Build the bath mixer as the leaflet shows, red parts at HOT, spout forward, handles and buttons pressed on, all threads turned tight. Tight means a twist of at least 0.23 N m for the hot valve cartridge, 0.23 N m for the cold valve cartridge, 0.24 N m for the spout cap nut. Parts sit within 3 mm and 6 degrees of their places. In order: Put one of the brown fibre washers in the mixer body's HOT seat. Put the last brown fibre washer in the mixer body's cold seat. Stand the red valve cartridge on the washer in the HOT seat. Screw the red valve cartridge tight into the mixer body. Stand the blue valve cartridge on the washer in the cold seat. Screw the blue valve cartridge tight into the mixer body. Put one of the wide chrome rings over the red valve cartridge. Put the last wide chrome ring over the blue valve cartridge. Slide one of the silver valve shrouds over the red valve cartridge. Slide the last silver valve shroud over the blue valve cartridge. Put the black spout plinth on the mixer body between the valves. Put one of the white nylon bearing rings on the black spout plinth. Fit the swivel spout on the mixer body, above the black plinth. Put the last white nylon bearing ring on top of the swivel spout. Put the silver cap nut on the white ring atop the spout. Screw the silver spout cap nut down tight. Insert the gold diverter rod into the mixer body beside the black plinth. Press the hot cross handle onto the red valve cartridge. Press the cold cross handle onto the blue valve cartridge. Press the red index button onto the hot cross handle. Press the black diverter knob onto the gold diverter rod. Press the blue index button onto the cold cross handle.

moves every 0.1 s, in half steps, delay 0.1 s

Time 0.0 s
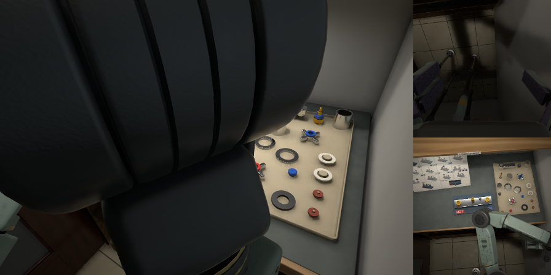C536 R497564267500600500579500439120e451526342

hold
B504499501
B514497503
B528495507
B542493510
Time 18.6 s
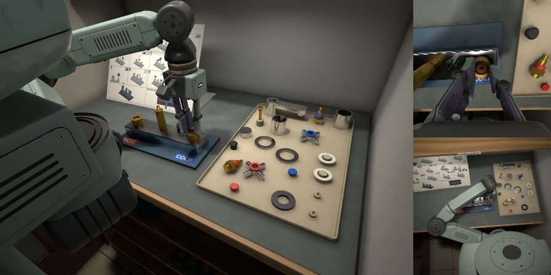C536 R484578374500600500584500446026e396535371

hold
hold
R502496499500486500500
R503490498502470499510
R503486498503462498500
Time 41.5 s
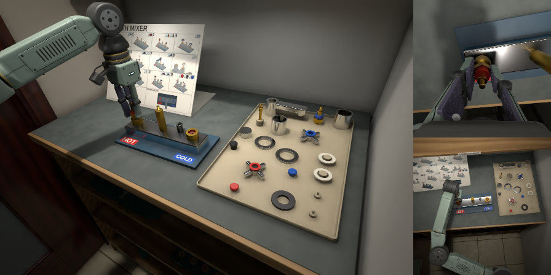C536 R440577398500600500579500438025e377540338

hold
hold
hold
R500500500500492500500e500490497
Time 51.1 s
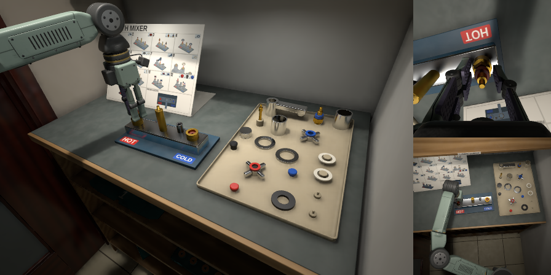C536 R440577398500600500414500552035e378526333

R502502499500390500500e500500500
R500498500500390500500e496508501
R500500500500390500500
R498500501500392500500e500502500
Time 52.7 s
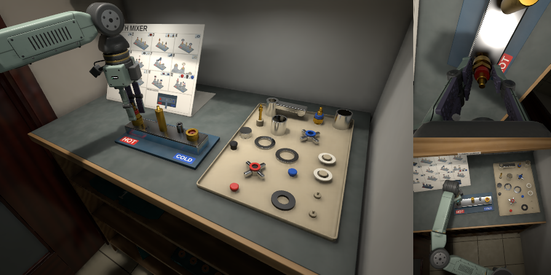C536 R440577398500600500489500401026e378527333

hold
hold
hold
hold
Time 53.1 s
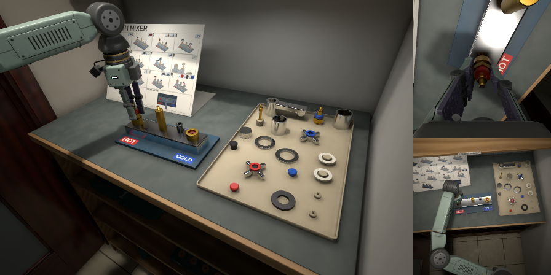C536 R440577398500600500489500401025e378527333

R500500500500506500500
R500502500500544500500
R500502500500586500500
R500502500500606500500
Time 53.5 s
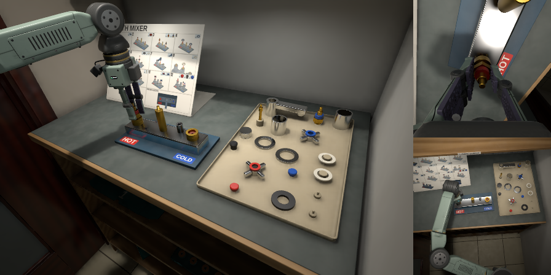C536 R440577398500600500468500405025e378529334

R500502500500610500500
R500502500500610500500
R500502500500610500500
R500502500500610500500
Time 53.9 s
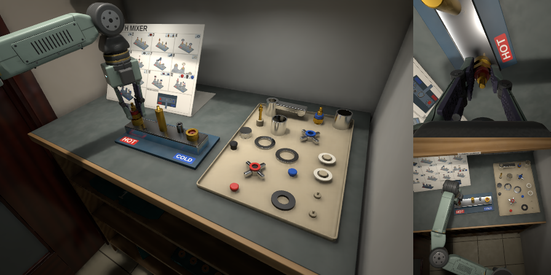C536 R440577398500600500409500458025e377533336

R500502500500608500500
R500502500500608500500
R500502500500610500500e500508503
R500502500500610500500e499496498
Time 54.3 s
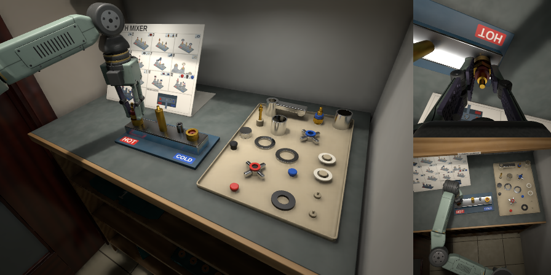C536 R440577398500600500407500536025e377536337

R500502500500610500500
R501502502500610500500
R501502502500608500500e500502500
R501502502500610500500e499490496
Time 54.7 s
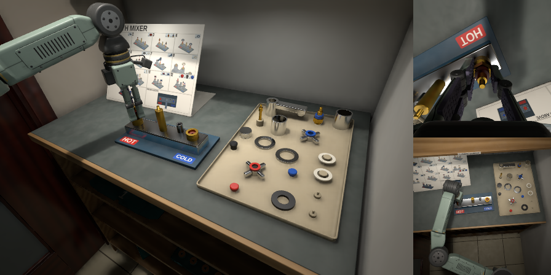C536 R440577398500600500461500592025e377537337

R500502500500610500500
R500502500500612500500
R500502500500610500500e502494499
R502502499500610500500
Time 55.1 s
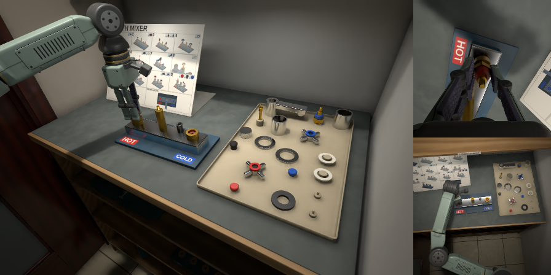C536 R440577398500600500540500592025e377536336

R500502500500608500500
R502502499500610500500
R502502499500612500500e502490499
R502502499498610501500
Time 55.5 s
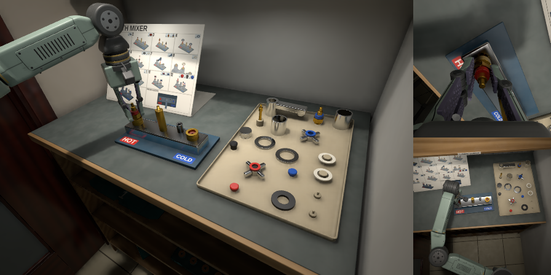C536 R440577398500600500594500535025e377537337

R500502500498610501500
R500502500500612500500e501512504
R500502500500602500500
R502502499500564500500
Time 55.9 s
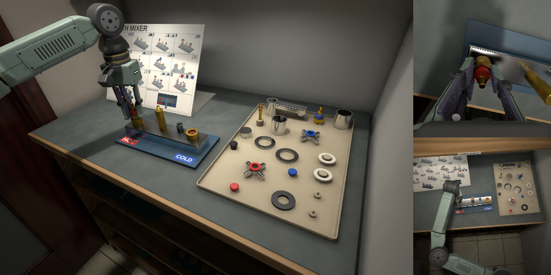C536 R440577398500600500590500456025e377538337

hold
hold
hold
R500500500500500500510
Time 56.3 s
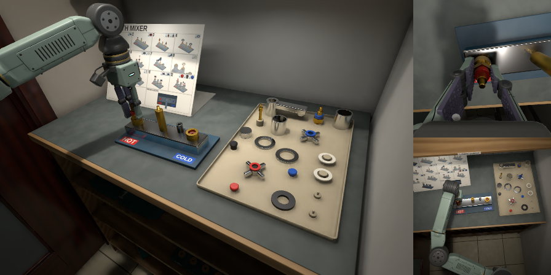C536 R440577398500600500580500440025e377539337

hold
hold
R500500500
hold
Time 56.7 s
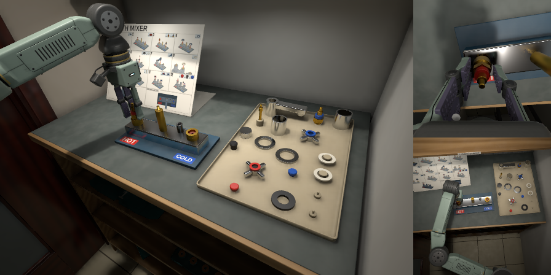C536 R440577398500600500580500440035e377539337

hold
R500500500500478500500
R500500500500436500500
R500500500500406500500
R500500500500398500500
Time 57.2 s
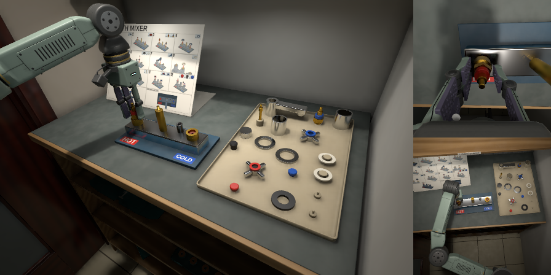C536 R440577398500600500594500466035e377537337

R500500500500396500500
R500500500500396500500
R500500500500398500500
R500500500500396500500
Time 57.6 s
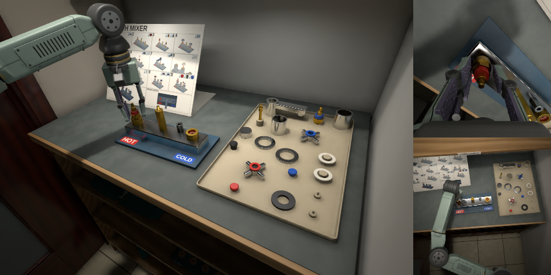C536 R440578398500600500592500540035e377534335

R500500500500394500500
R499500498500398500500
R498500501500398500500
R500500500500396500500
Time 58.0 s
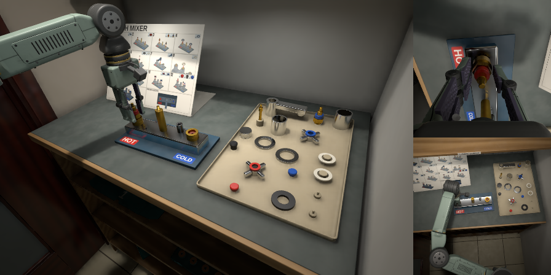C536 R440577398500600500539500592035e378529334

R500500500500396500500
R500500500502396499500e499494498
R500500500502394499500
R500500500500396500500e500494497
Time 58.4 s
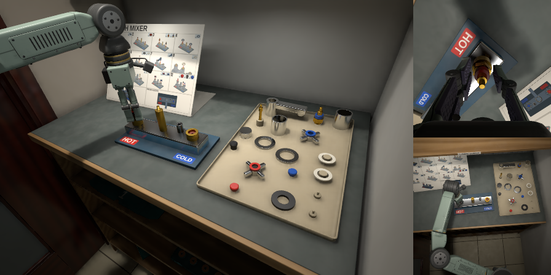C536 R440578398500600500465500594035e378527333

R500498500500396500500e500508503
R500500500500398500500
R500500500500396500500e500500500
R500500500500396500500e500504503
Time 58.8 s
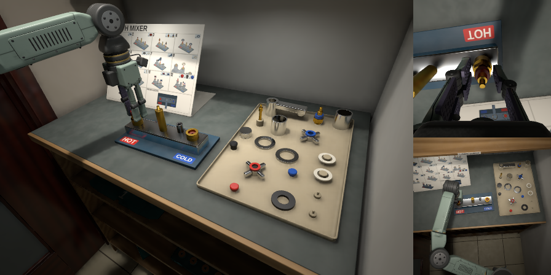C536 R440578398500600500410500543035e378527333

R500500500500396500500
R500500500500396500500e502496499
R500500500500418500500e497512502
R500500500500458500500
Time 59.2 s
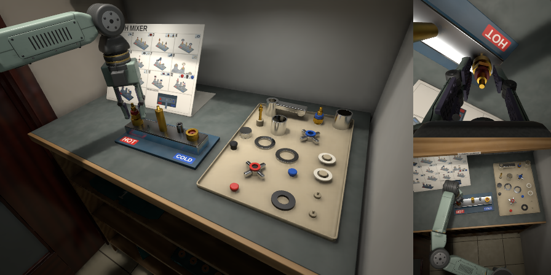C536 R440577398500600500404500471035e378528333

hold
hold
R502500499500500500500
hold
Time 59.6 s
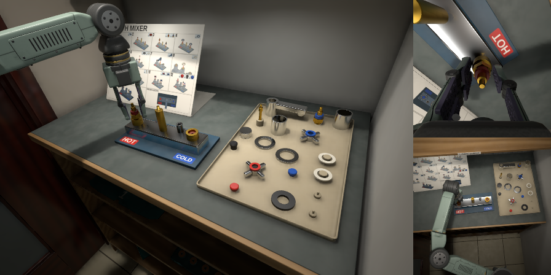C536 R440577398500600500408500461035e378528334

hold
R500500500500500500482
hold
hold
hold
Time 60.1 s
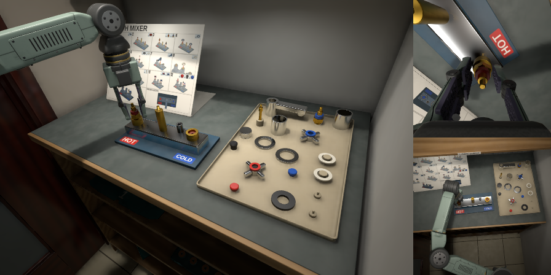C536 R440577398500600500408500460028e378528334

hold
hold
hold
hold
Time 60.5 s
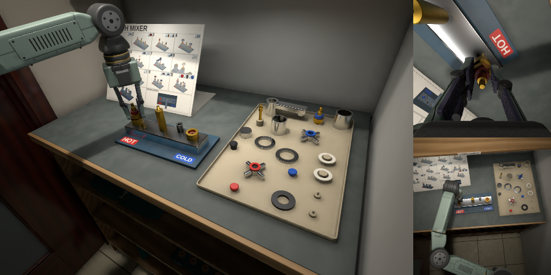C536 R440577398500600500408500460025e378528334

R500500500500524500500
R500500500500564500500
R500500500500594500500
R501500502500604500500
